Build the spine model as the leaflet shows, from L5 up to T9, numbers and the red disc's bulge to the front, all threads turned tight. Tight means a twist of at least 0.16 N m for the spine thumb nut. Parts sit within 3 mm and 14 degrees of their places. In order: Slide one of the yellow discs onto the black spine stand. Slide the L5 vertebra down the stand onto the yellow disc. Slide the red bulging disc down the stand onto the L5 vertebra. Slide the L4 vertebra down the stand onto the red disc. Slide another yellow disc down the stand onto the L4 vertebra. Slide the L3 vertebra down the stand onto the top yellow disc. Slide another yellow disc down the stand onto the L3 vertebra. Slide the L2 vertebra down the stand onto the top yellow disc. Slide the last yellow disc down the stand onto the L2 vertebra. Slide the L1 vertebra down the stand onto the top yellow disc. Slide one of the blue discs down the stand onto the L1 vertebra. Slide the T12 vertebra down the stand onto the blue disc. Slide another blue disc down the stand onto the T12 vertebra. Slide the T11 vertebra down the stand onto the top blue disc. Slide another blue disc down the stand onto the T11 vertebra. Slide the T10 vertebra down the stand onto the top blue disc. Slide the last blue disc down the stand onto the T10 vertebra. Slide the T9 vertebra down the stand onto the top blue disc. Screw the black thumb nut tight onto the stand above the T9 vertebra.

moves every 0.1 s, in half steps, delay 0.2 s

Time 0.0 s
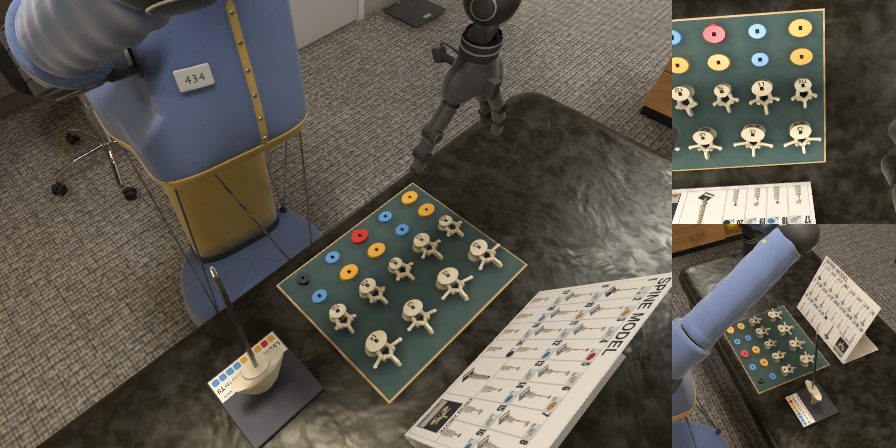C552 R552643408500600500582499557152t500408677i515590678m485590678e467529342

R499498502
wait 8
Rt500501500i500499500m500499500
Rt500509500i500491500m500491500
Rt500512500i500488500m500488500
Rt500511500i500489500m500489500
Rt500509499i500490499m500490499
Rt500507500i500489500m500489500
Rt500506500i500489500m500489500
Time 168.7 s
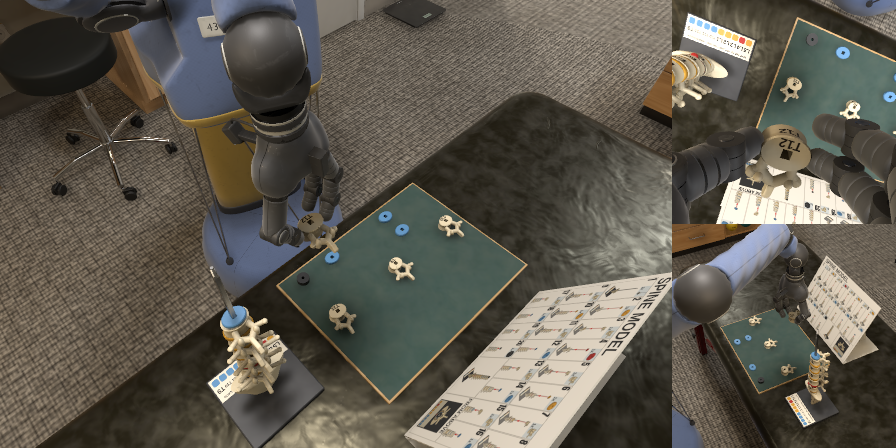C552 R485618347507600504550493586034t500473677i515531678m485528680e373514373

R454412455502504501500e475470531
R443434443500502500500e475480524
R435454435e475488516
R429474431e477496508
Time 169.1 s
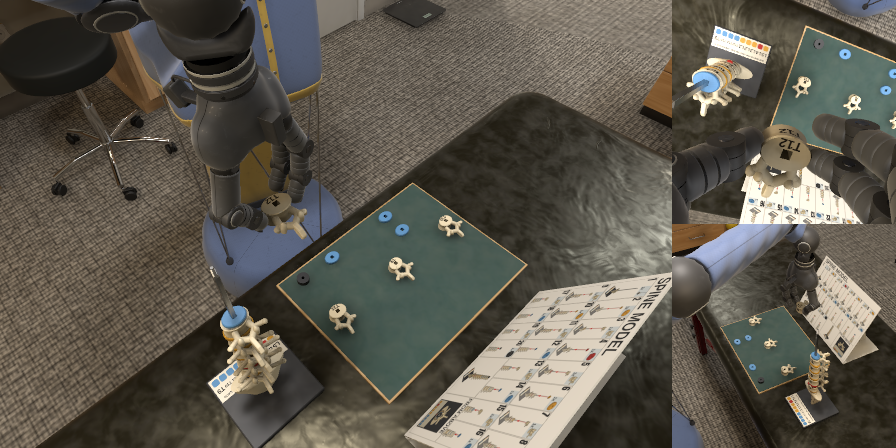C552 R475600337508600505552491585034t500473677i515531678m485528680e366507380

R433494434e480504499
R454516455e484514490
R477530477e490518485
R491522494
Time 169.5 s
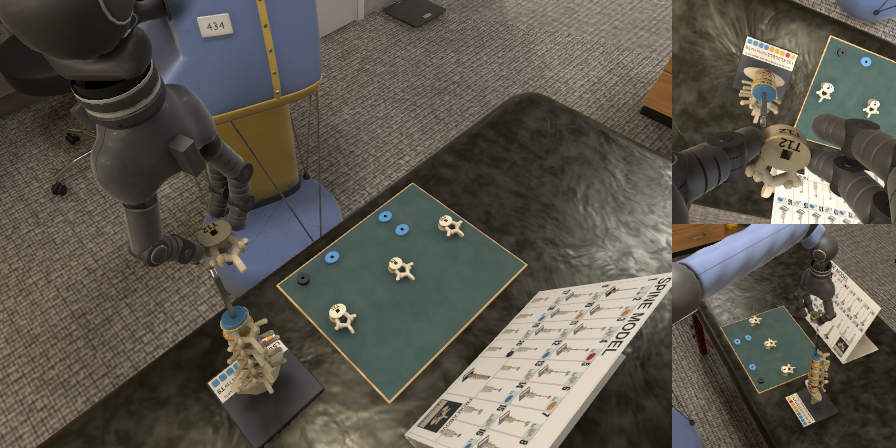C552 R461598323509599505552491585034t500473677i515531678m485528680e360507381

hold
hold
hold
hold
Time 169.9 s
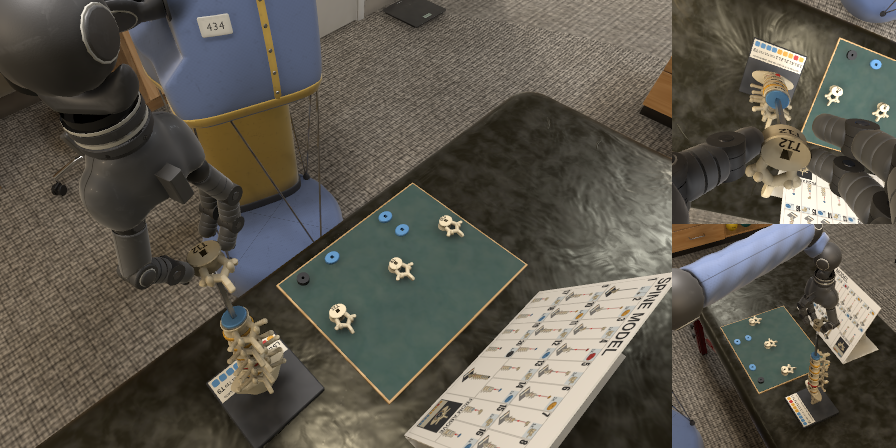C552 R460601322508600505552492585034t500473677i515531678m485528680e360509380

R503502503
R505506503
R503508503
R503510503
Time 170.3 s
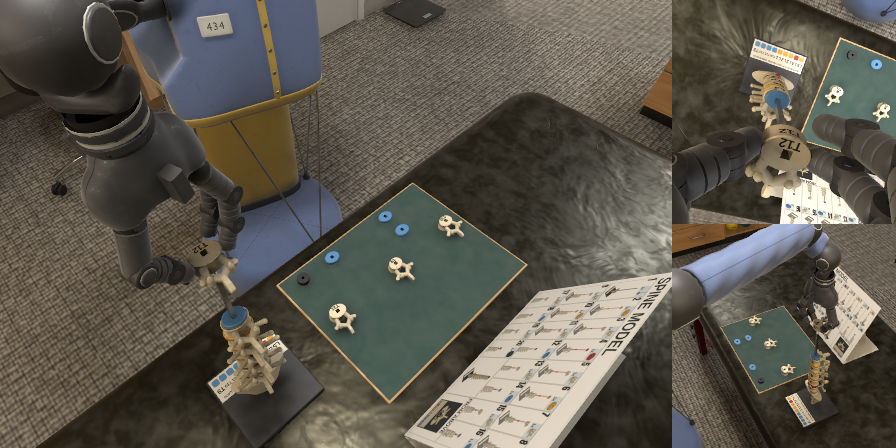C552 R460602322508600505552492585034t500473677i515531678m485528680e360509379

R501512502
R501514502
R501520504
R501526504
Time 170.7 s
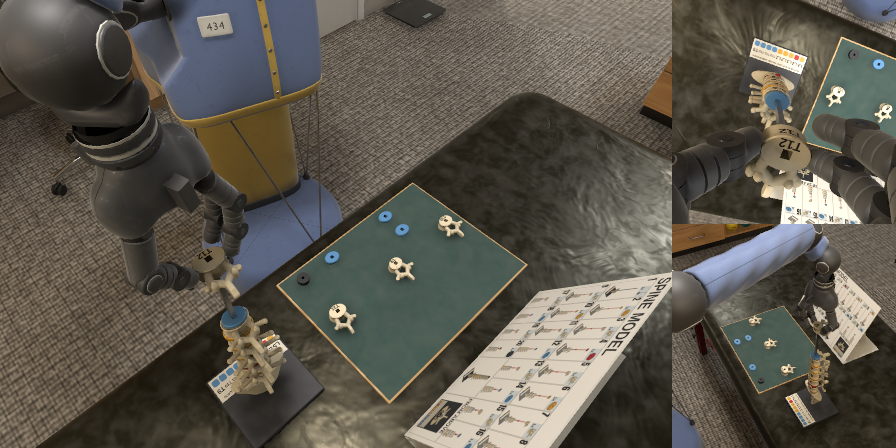C552 R460606322508600505552492585034t500473677i515531678m485528680e360511378

R501534502
R501540502
R501546504493500494500e467530483
R498550506487500486500
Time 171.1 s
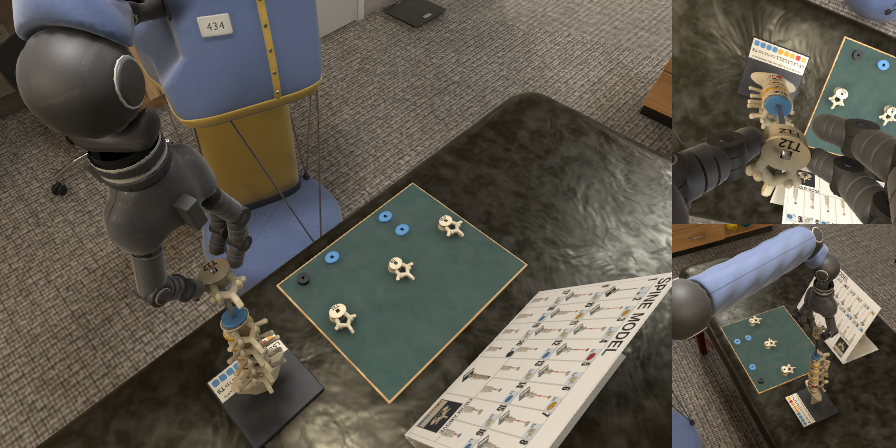C552 R460613322507600505552492585034t500473677i515531678m485528680e358515375

R496552507484500483500e426560476
R498552508483500485500e428572468
R500552506485500488500
R500552506490500489500
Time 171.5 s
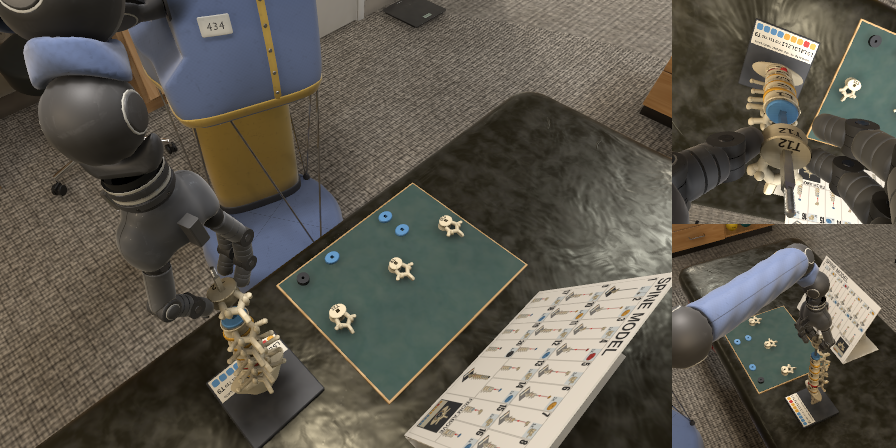C552 R460625322517598494552496585034t500473677i515531678m485528680e345525370

R500542506496500493500
R499528504
R501512504
hold
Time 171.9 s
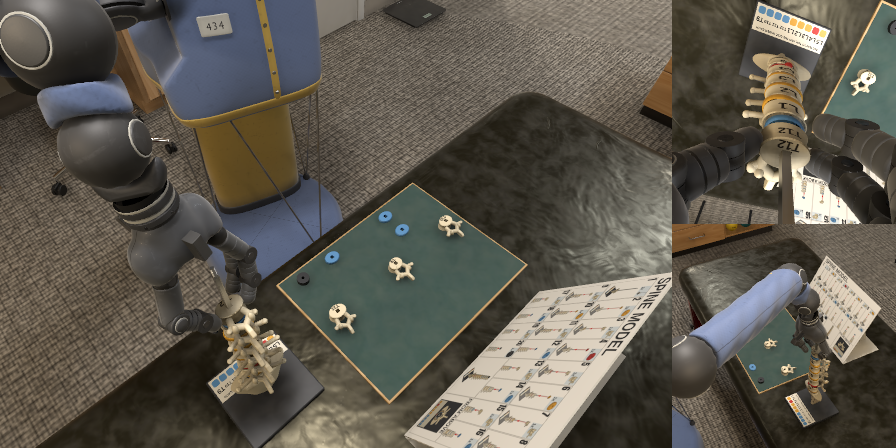C552 R460635322522597490552497585034t500473677i515531678m485527680e339533367

hold
Rt500494500i500506500m500505500
hold
Rt500495499i500506500
Rt500494499i500504500m500504499
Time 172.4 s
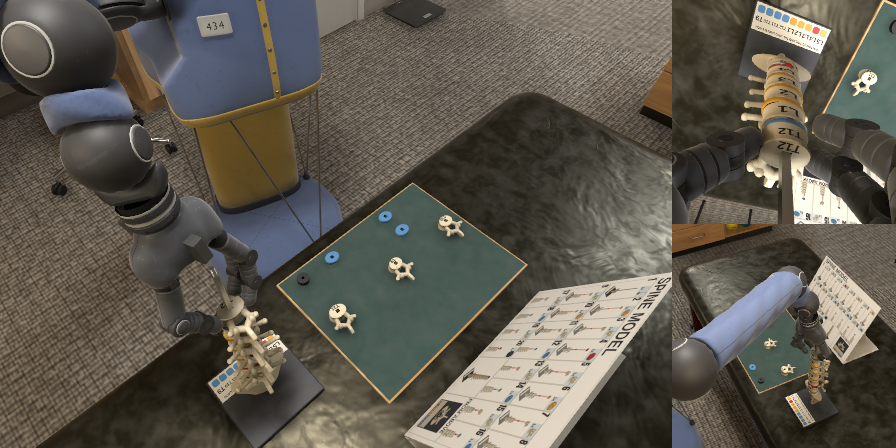C552 R460635322522597490552497585038t500471677i515533678m485528680e339533367

R501498502t500493500m500503499
Rt500493500m500503499
Rm500503499
Rt500498500m500503499
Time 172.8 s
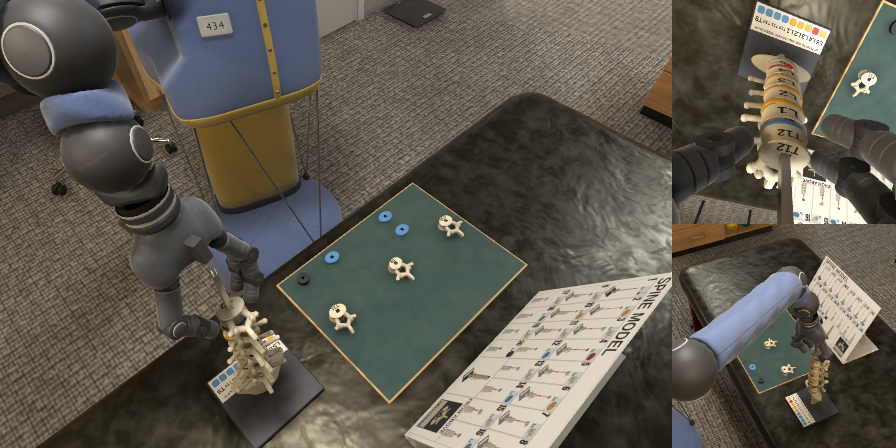C552 R460636322522597490552497585050t500463676i515538678m485533679e339533367

Rm500504499
hold
hold
R478490527t500498491i500500487m500501487
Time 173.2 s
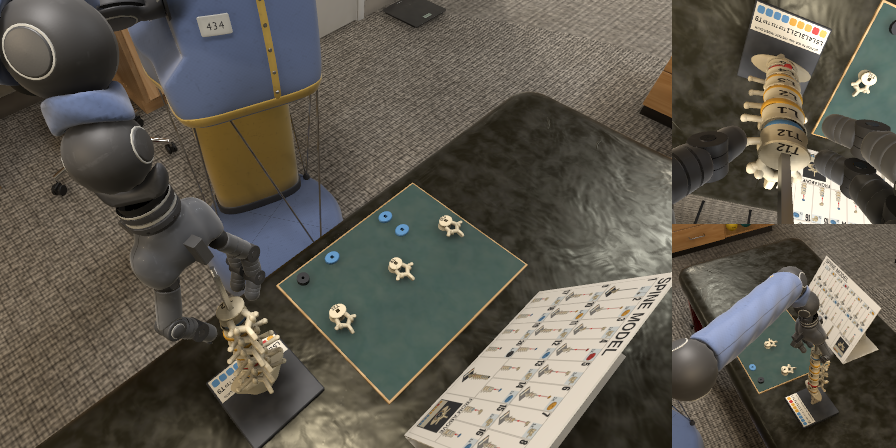C552 R460636322522597490552497585055t500460676i515538678m485537678e339533367

R458484555t500503486i500497482m500497482e448500523
R459494576499502502500t500505484i500496484m500496484e453500523
R480514584501504504500t500508489i500493492m500493492e477502510
R512540578505506505500i500497498m500497498e515504490
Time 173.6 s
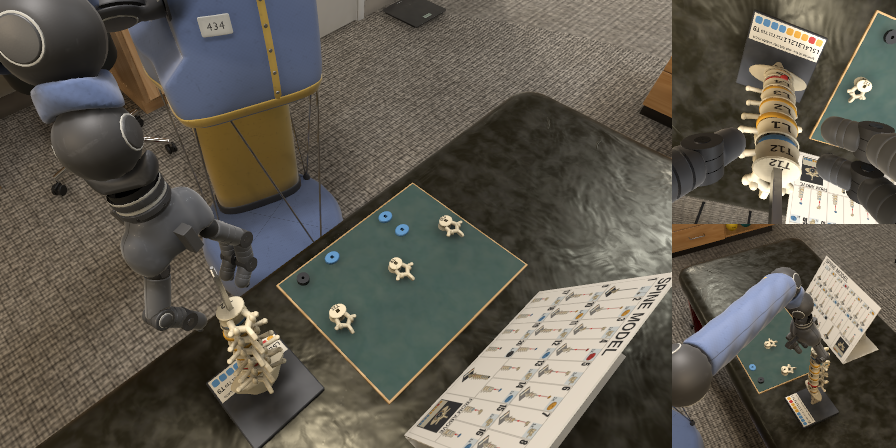C552 R454634329522597489552498585051t500461666i515534664m485534665e331533371

R540560569506508508500t500504498i500496499m500496499e551506472
R550570567506510508500t500499504i500499500e569508465
R550570567504510507500t500495506i500497499m500496499e574512464
R546566568505508505500t500499500i500499500m500499500e575514466
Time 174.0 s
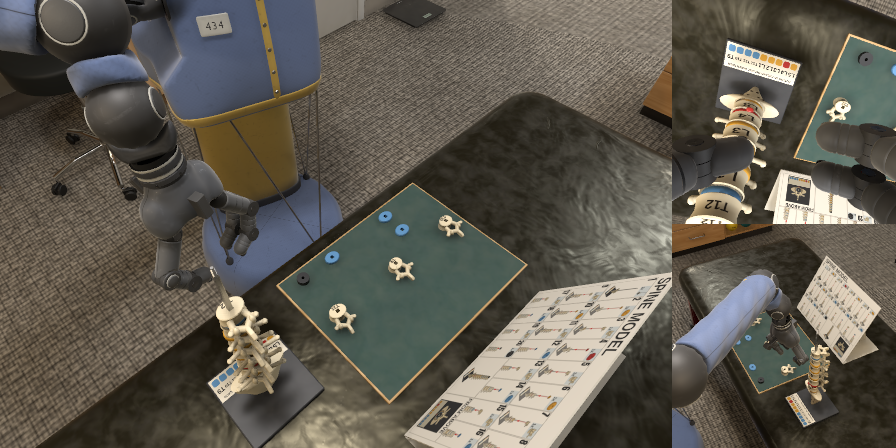C552 R458645346517598491557498582039t500469658i515530660m485530660e341533367

R546566568505508505500t500501497e579518467
R548566569505508505500t500503496e585520467
R550568567505508505500e591524468
R548568567505508505500t500502499e593528471
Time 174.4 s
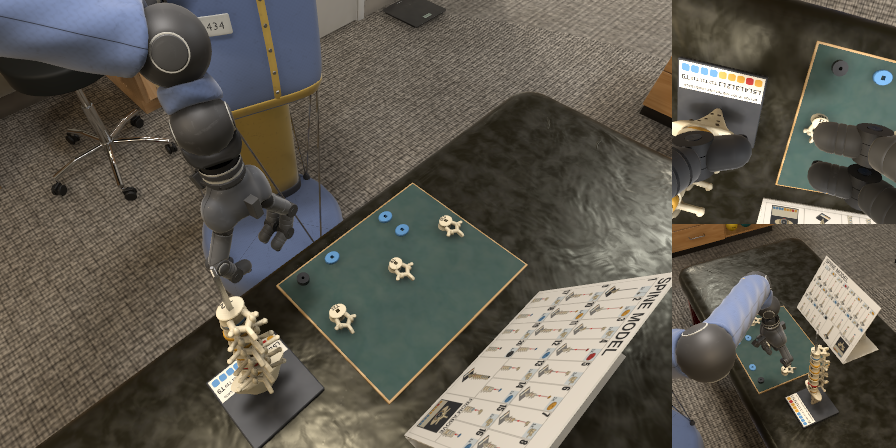C552 R468660360512599493563499578039t500467659i515529660m485528660e360535360

R548568569505510505500t500502500e595534471
R548566567505510505500e596538474
R548568567505508505500e599542479
R548568567505508505500e600546483
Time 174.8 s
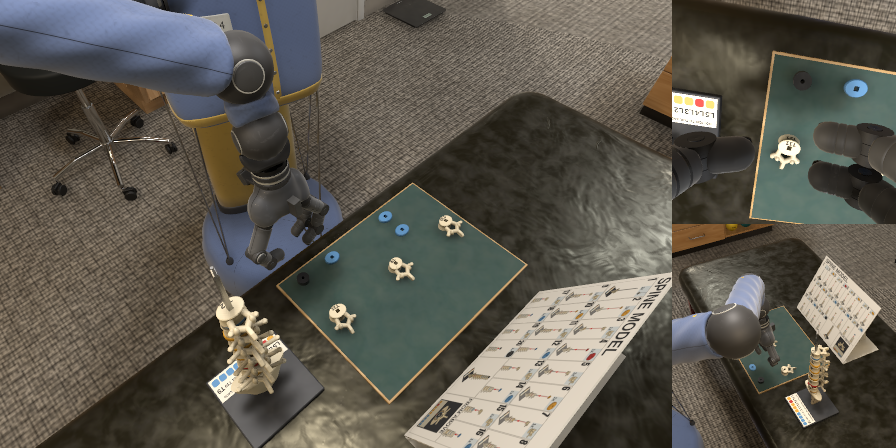C552 R479675374506600495568499573037t500469658i515529660m485528660e383541354

R547566564505508505500e597548486
R541558556503508505500e584546489
R532544544503506503500e562538494
R518522526
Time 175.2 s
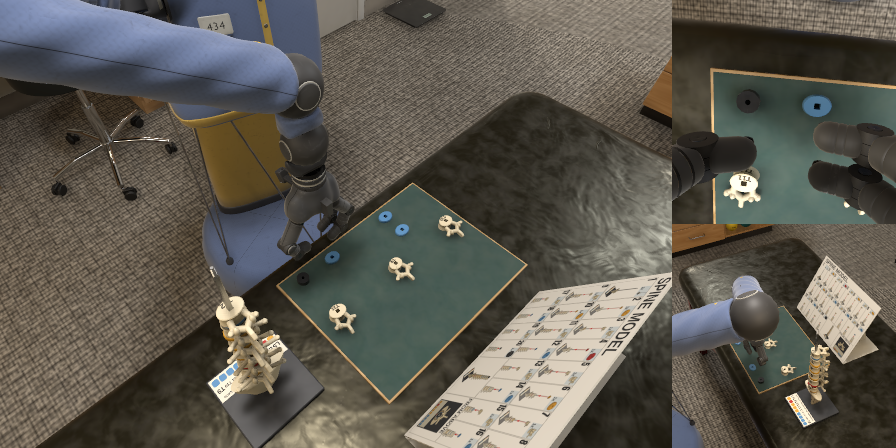C552 R489691388501600499573500569036t500470658i515529660m485528660e405550352

R505506512
hold
hold
R504530501500498500500
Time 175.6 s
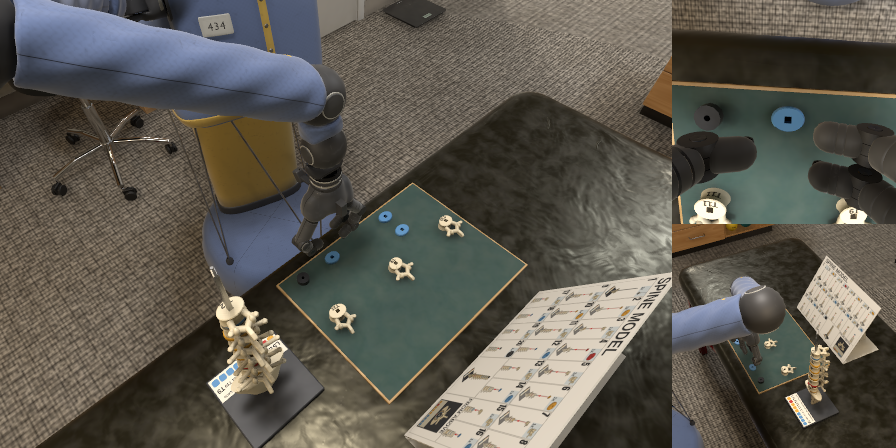C552 R492696392500600500574500567036t500470658i515529660m485528660e409552351

R506562500500494500500
R506572500e524556486
R502562501e520548489
R501550504e513542489
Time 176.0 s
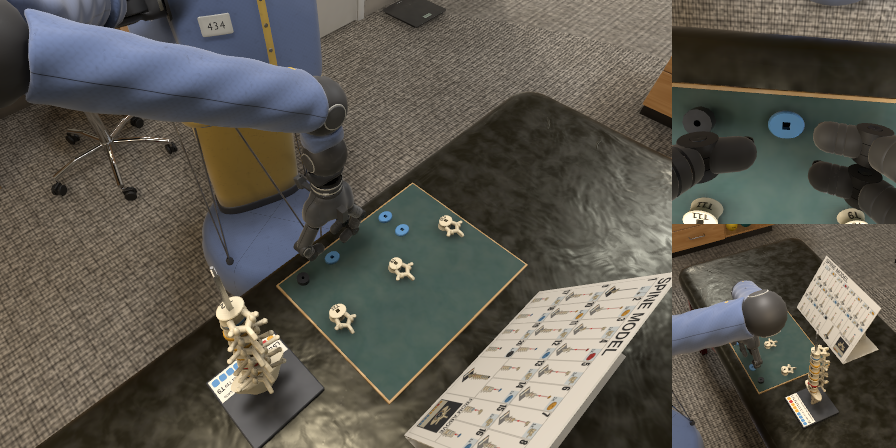C552 R493704392500600500572500569036t500470658i515529660m485528660e413560349

R499538504e510532492
R500518500e505518497
Re499510498
R501498502
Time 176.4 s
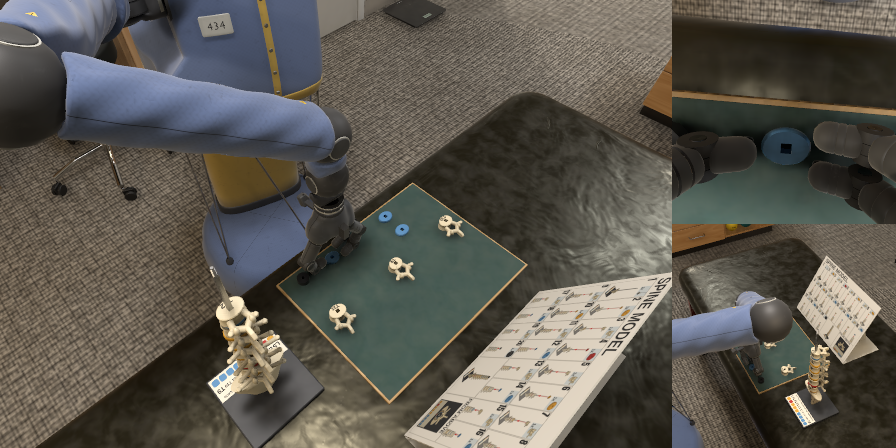C552 R493715392500600500572500569036t500470659i515529660m485528660e416567348

hold
Rt500504500i500496500m500496500
Rt500511500i500489500m500489500
R499496502t500501500i500499500m500499500
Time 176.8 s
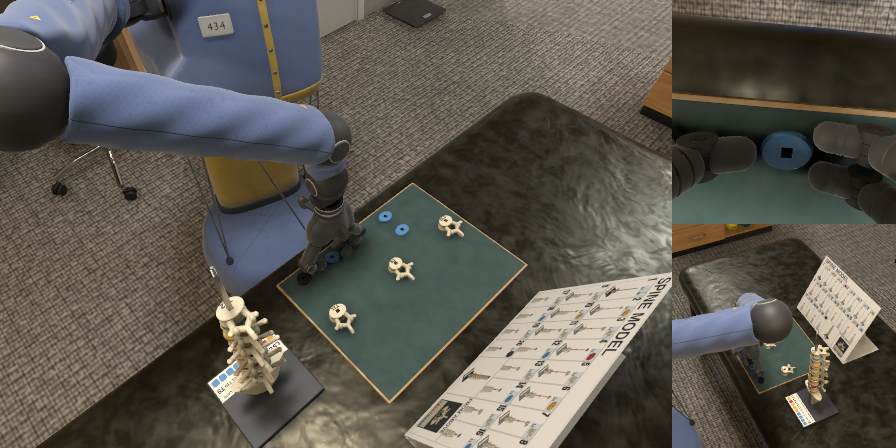C552 R493715392500600500572500569036t500470659i515529660m485528660e416567348

Rt500502498i500498499m500498499
Rt500502497i500499498m500498498
Rt500504498i500497499
Rm500497499
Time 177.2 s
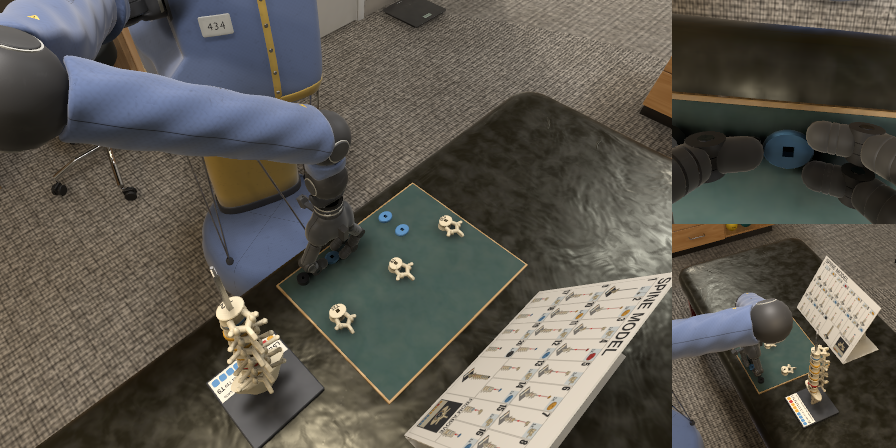C552 R493715392500600500572500569028t500474658i515524659m485524660e416567348

Rt500503500i500497500
R502496501i500497499m500497499
R502486501
R501472502t500504499i500496499m500496499
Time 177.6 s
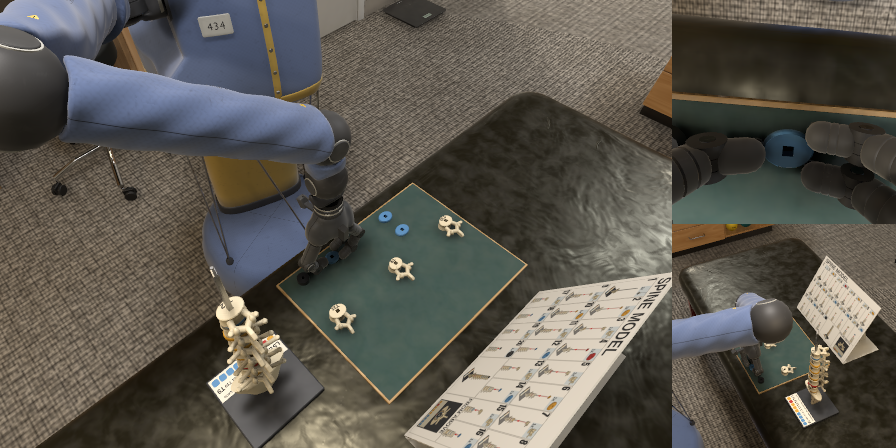C552 R493715392500600500572500569025t500476657i515524660m485523659e416566348

R501450502
R499438502
R499456502
R501484502
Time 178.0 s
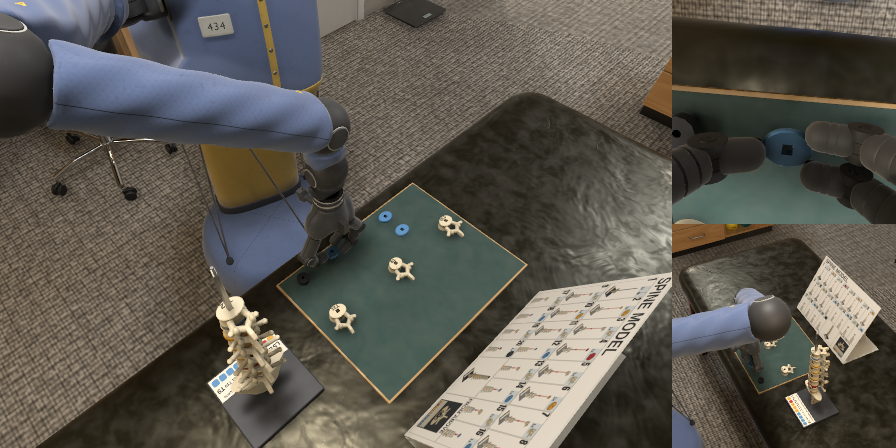C552 R493705392501600500572500569025t500476658i515523660m485522660e412560349

hold
hold
R493464488e480472507
R487430472e454448510
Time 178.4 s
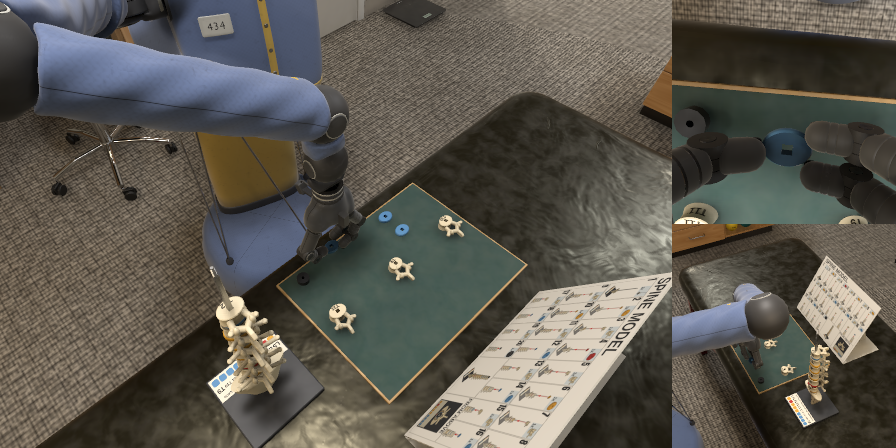C552 R493704392500600500572500569025t500476658i515523660m485522660e412559349

R483410462e439442513
R482408460e436442516
R483404456
R484406459
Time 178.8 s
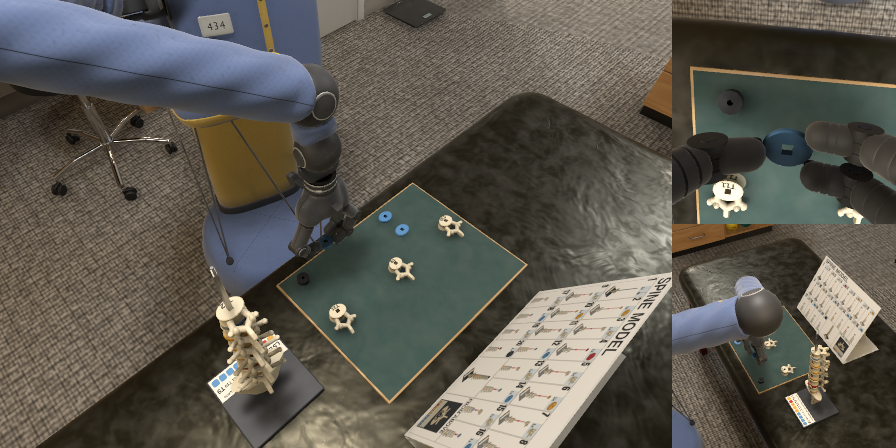C552 R489687384501600500572500569025t500476658i515523660m485522660e400546353

R484406459
R482406458e448448525
R482404458e451448528
R482404458e453454529
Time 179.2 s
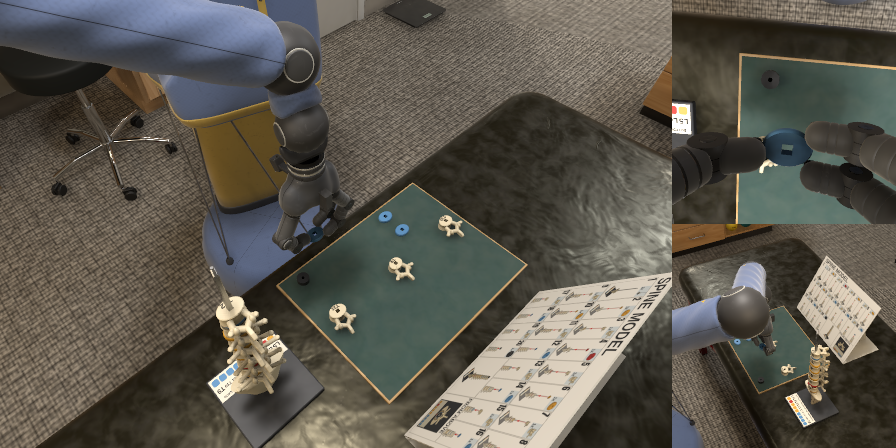C552 R485666374501600500572499569025t500476658i515523660m485522660e387535357

R484406460e457458528
R484406459e461460529
R484404459e465460530
R482406460e469462531
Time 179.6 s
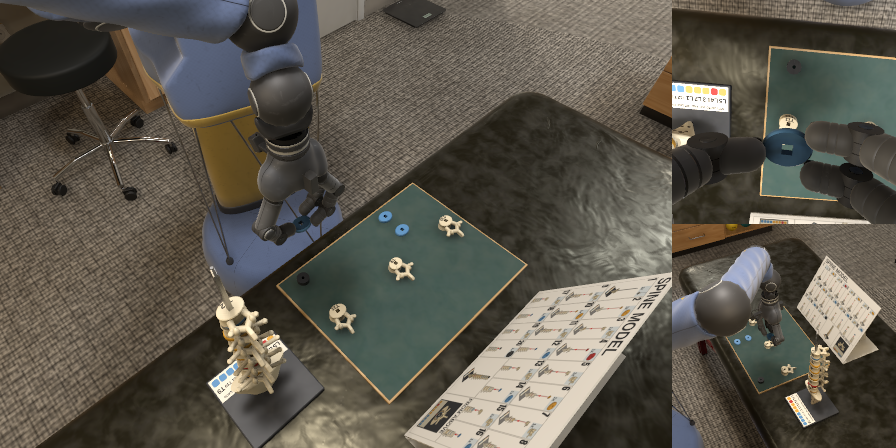C552 R481646365501600500572499569025t500476658i515523660m485522660e376524364

R482406460e473462532
R482406458e479464532
R483406456e484466531
R481408454e490466530
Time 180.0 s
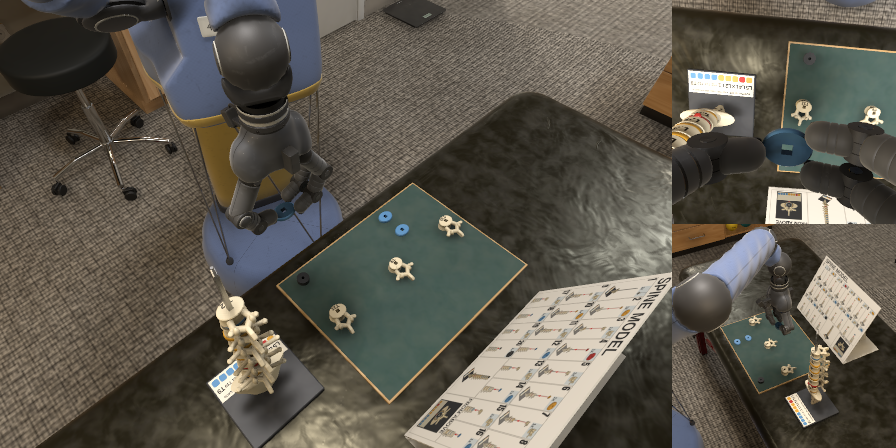C552 R477625355501600500572499569025t500476658i515523660m485522660e369516372

R477418446e497454543
R473426437e504448549
R468442425e504468532
R464462416e504490509
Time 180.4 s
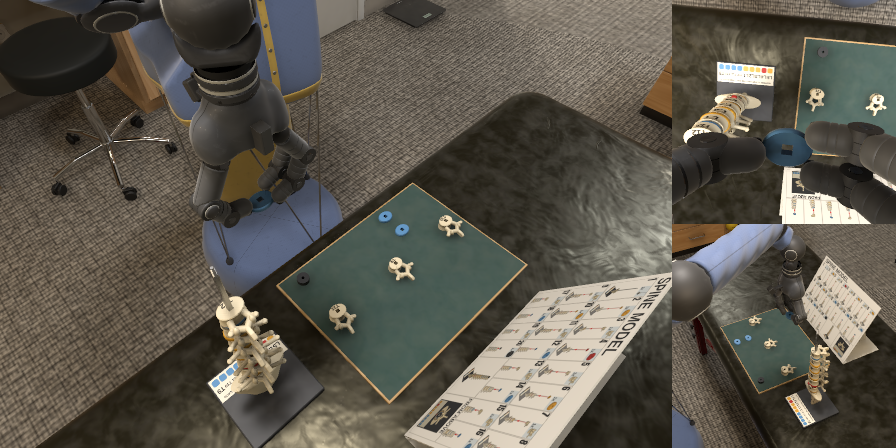C552 R471608343501600501572499569025t500476658i515523660m485522660e367506381

R461486413e505502495
R463500420i500496498m500497500e507508489
R477518448
R490528477
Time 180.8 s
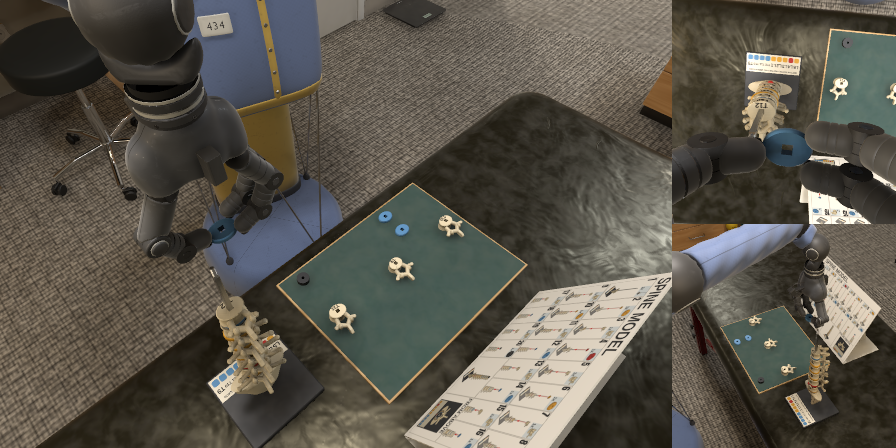C552 R463603324501600501572499569025t500476658i515523660m485522660e367505382

R498520493
R500506500
R501498504
hold
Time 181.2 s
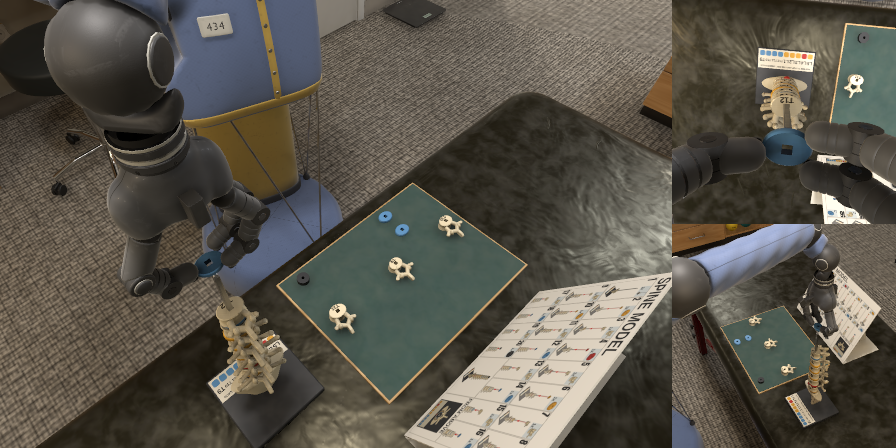C552 R462608320500600500572500569024t500476658i515523660m485522661e367507379

hold
hold
R501506502498498499500
R501512504498496499500
R501516504
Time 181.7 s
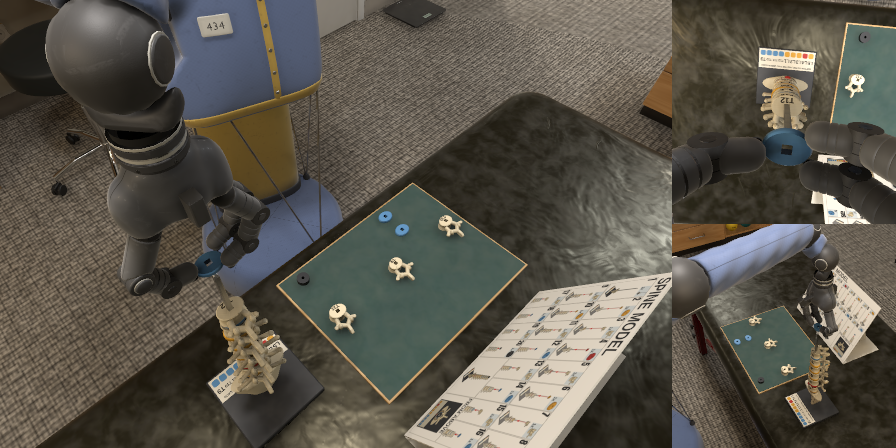C552 R462608320500600500572500569024t500476658i515523660m485522661e367508379

R503516503
R501520502
R501526504
R501532504497500497500
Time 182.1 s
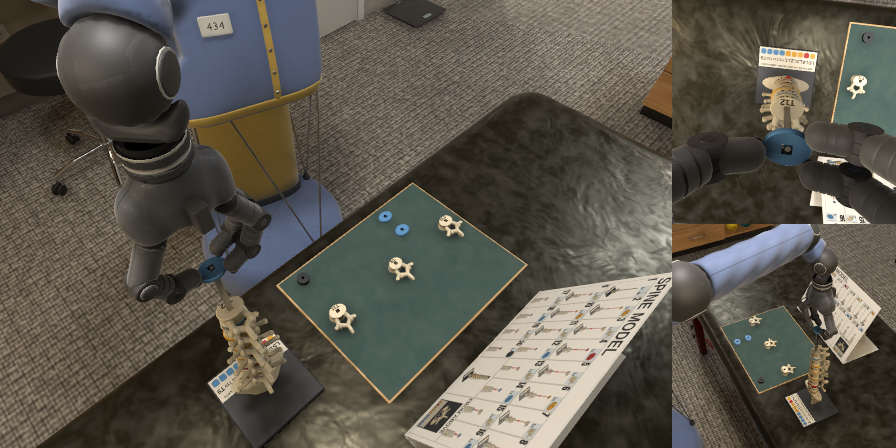C552 R462612321500600499571500571024t500476658i515523660m485522661e366510377

R499538502494500492500e467526483
R499544502490500485500e439540480
R501550504487500478500e415564469
R499550504487500478500e411580462
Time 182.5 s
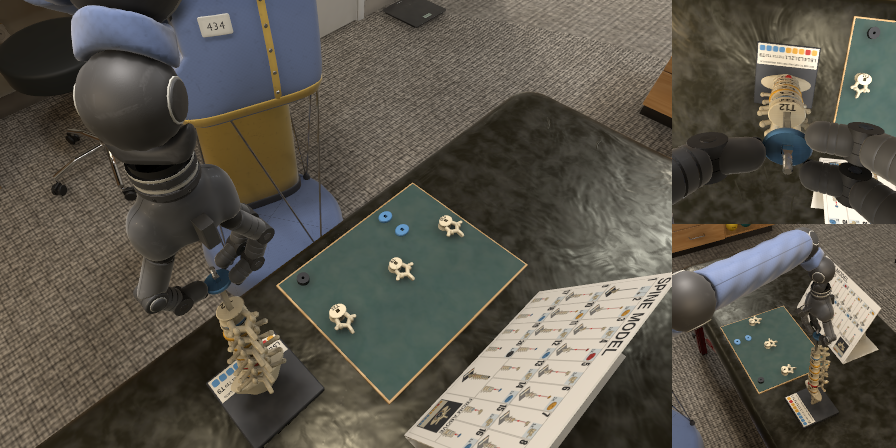C552 R462620321504600496571500571024t500476658i515523660m485522661e359515374

R499548502491500481500
R503538503495500488500
R503524505
R503512505
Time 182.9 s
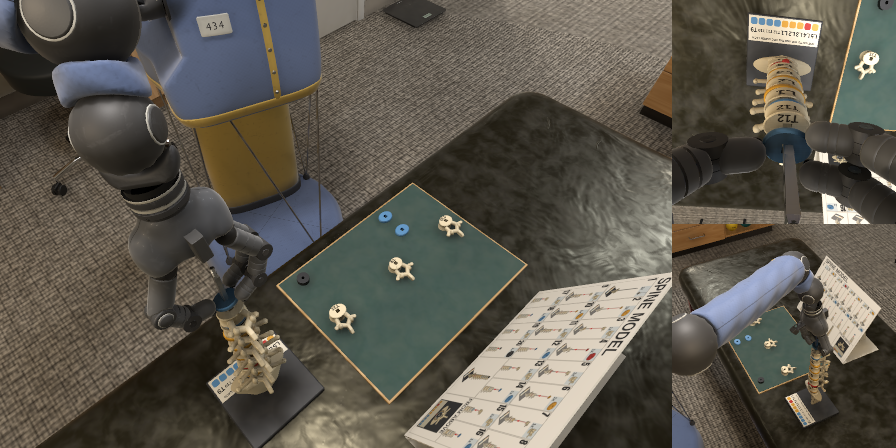C552 R462631320518598488571495571024t500476658i515524660m485522661e345528368

hold
R501498502
hold
Rt500504499i500497499m500499499
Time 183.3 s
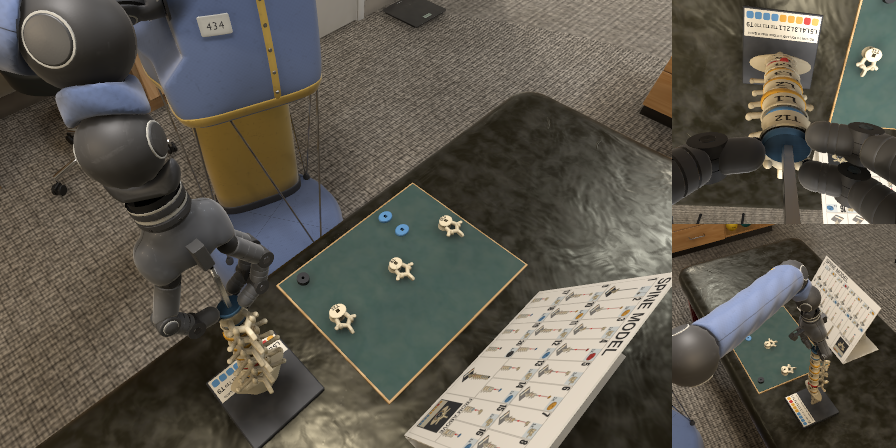C552 R462634321519597488571495571024t500476658i515523660m485521660e344529368

Rt500501500i500499500
Rt500499500i500501500m500501500
Rt500497500i500502500m500502500
Rt500496500i500504500m500504500
Rt500495500i500505500m500505500
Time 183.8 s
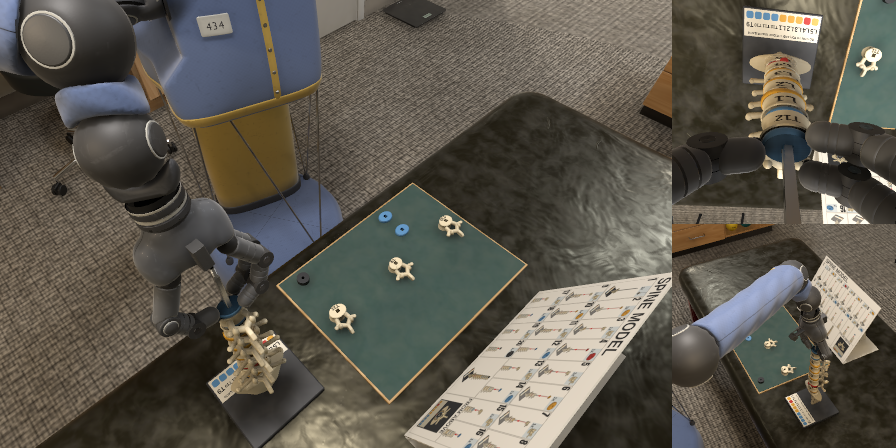C552 R462634321519597488571495571025t500475658i515524660m485522660e344529368

Rt500490502i500512505m500514503
Rt500488509i500513511m500514509
Rt500486512i500510509
Ri500508507m500508508
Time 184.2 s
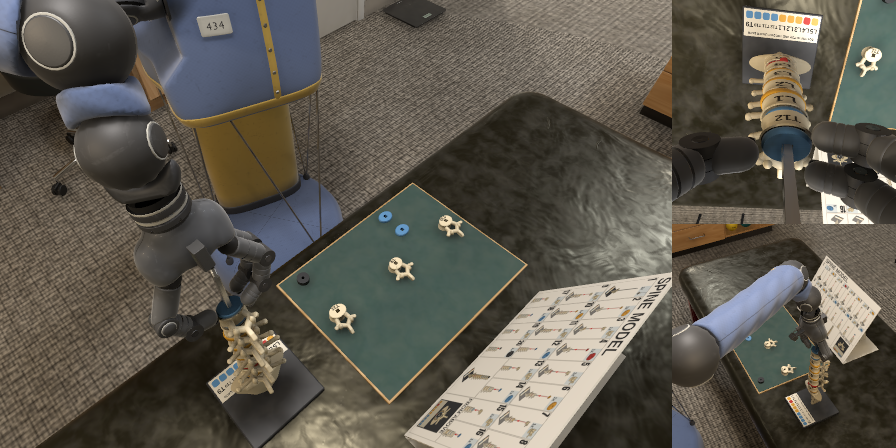C552 R462634321519597488571495571041t500468659i515532662m485531662e344529368

Rm500505504
hold
hold
hold
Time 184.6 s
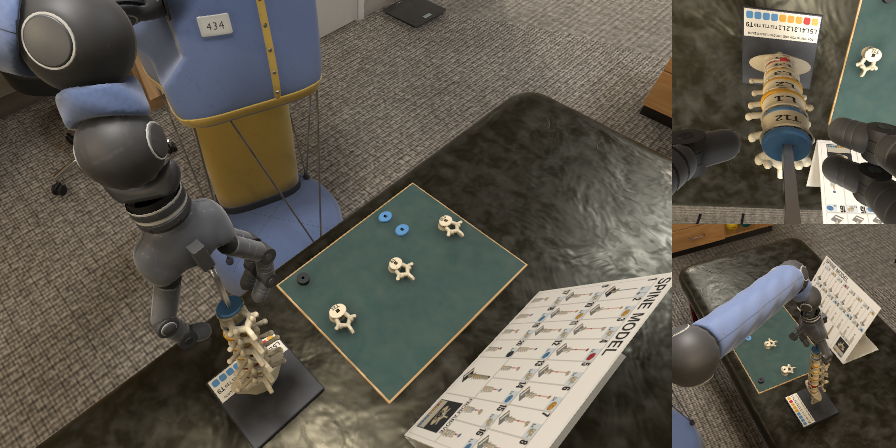C552 R462634321519597488571495571064t500456670i515542671m485542671e344529368

Rt500502499
hold
Rt500499500
Rt500499500
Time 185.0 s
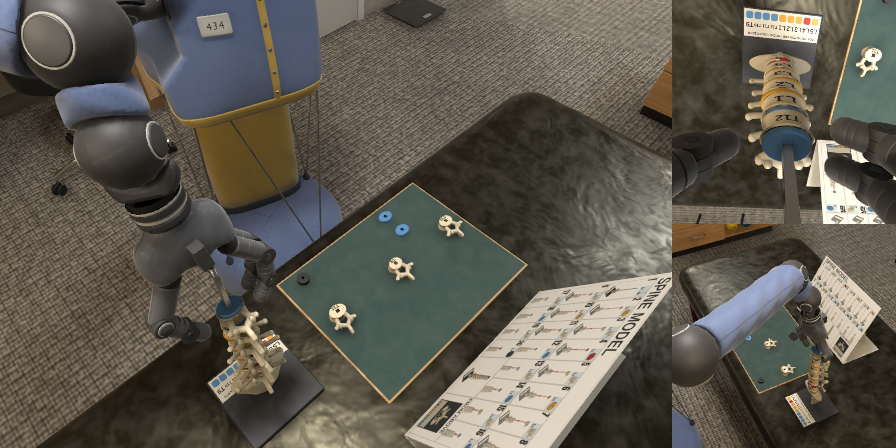C552 R462634321519597488571495571064t500457670i515543672m485542672e344529368

R498496508
R478490529
R456486555
R453490574500498500500e442502524
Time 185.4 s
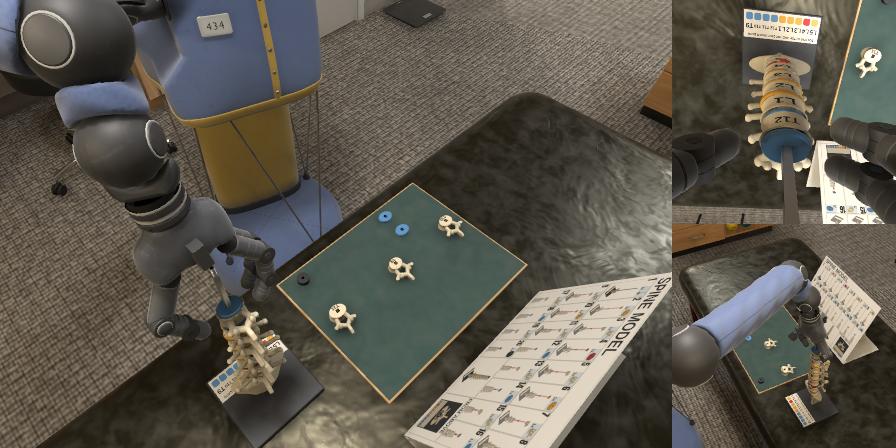C552 R460633323519597488571495571064t500456670i515543672m485542672e341529369

R467506584501498502500e462500519
R510530579505496505500e512502495
R548554569506494508500e557504472
R568566562506494508500e580506463
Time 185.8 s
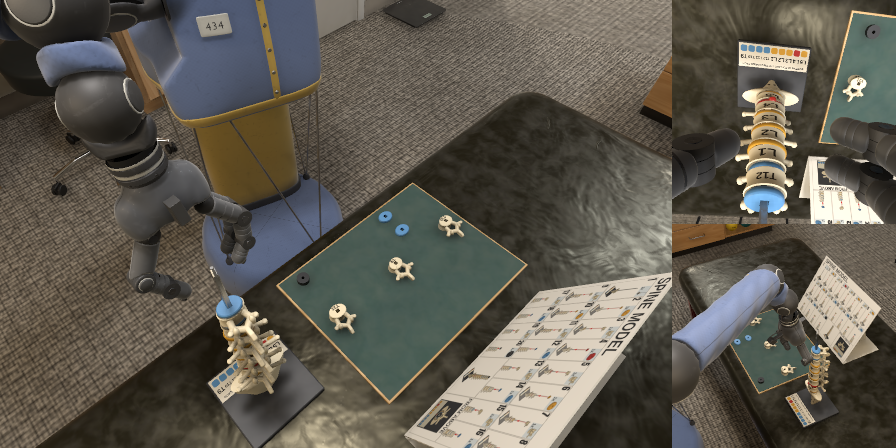C552 R454635339518598488569495572064t500456670i515543672m485542672e335529372

R568566562505494505500e582510464
R563568560505494505500e584516464
R561572551505494505500e589524462
R561580537505494505500e591534460
